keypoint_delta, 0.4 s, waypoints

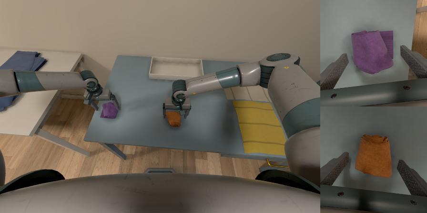R 92 710 370, 0 100 0, -100 0 2, 116. L -336 709 427, 0 100 0, -100 0 -2, 124. Base. Head 0 58. Camera 1582, 0 85 53, 100 0 0

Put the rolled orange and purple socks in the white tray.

R502536503498502504498500495 L505538502506500494496500507 B500500500 E501500
